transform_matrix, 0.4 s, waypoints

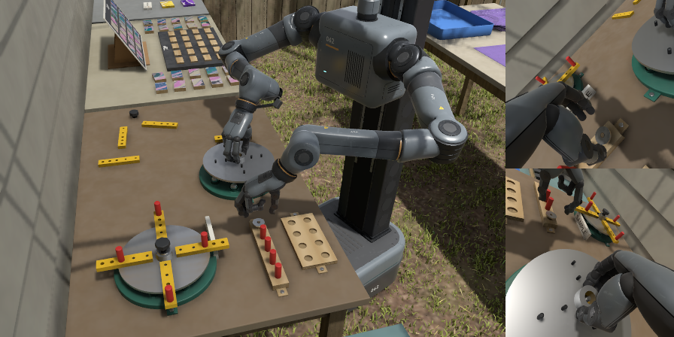R 528 -13 77, 2 0 -100, 93 37 2, 29, tips 17 22 123, 25 68 124, 6 68 124, -14 43 57. L 628 224 76, 0 1 -100, -82 57 1, 52, tips 17 -13 124, 27 -81 125, 6 -81 125, -13 -40 67. Base. Camera 1182 962 871, -48 -66 -58, -81 59 0
right matrix: -0.370 0.929 0.018 0.528 0.929 0.370 0.003 -0.013 -0.004 0.017 -1.000 0.077; gripper: 0.029; thumb: 0.017 0.022 0.123; index: 0.025 0.068 0.124; middle: 0.006 0.068 0.124; ring: -0.014 0.043 0.057
left matrix: -0.572 -0.820 -0.004 0.628 -0.820 0.572 0.006 0.224 -0.003 0.007 -1.000 0.076; gripper: 0.052; thumb: 0.017 -0.013 0.124; index: 0.027 -0.081 0.125; middle: 0.006 -0.081 0.125; ring: -0.013 -0.040 0.067
base: 0.000 0.000 0.000

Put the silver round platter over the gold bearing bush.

right matrix: -0.369 0.929 0.009 0.527 0.929 0.369 0.000 -0.013 -0.004 0.008 -1.000 0.061; gripper: 0.014; thumb: 0.022 0.057 0.110; index: 0.025 0.051 0.119; middle: 0.006 0.050 0.117; ring: -0.013 0.043 0.057
left matrix: -0.572 -0.820 -0.006 0.629 -0.820 0.572 0.006 0.224 -0.002 0.008 -1.000 0.075; thumb: 0.017 -0.012 0.124; middle: 0.006 -0.082 0.124
